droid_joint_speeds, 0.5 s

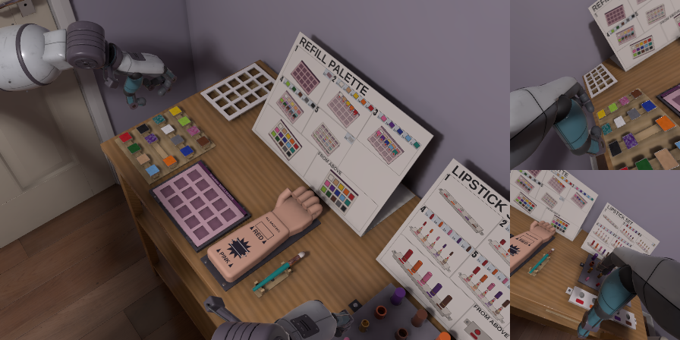R joints 90 63 -27 132 -115 101 -130, 626 -298 182, 0 0 -100, 100 0 0, 119, tips 21 -14 152, 30 130 154, 6 130 155. L joints 90 78 -41 117 65 -76 40, 703 440 109, 0 0 -100, -100 -7 0, 22, tips 24 -27 133, 26 -83 135, 8 -55 93. Torso joints 269. Camera 402 -493 1083, 33 49 -81, 83 -55 0

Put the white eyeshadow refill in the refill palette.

[0.00, 0.00, 0.00, 0.00, 0.00, 0.00, 0.00, 0.00, 0.000, 0.000, 0.000, 0.000, 0.000, 0.000, 0.000, 0.000, 0.000, -0.01, 0.01, 0.00, 0.00, 0.01, 0.02, -0.01, 0.90, 0.000, -0.007, 0.001, 0.001, -0.002, 0.000, 0.002, 0.001, 0.000, 0.000]
